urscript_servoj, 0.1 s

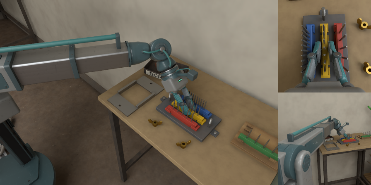R joints -58 89 148 140 -37 -69 -115, 593 637 37, 66 0 -75, 0 -100 0, 17. Torso joints 530. Base. Camera 830 180 609, -52 48 -71, 70 71 -2
servoj([-1.0162, 1.5555, 0.148, 0.140, -0.6384, -1.2035, -1.9991])
rq_move(209)
set_torso([0.530])
set_base([0.000, 0.000, 0.0000])

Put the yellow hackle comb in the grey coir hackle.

rq_move(194)
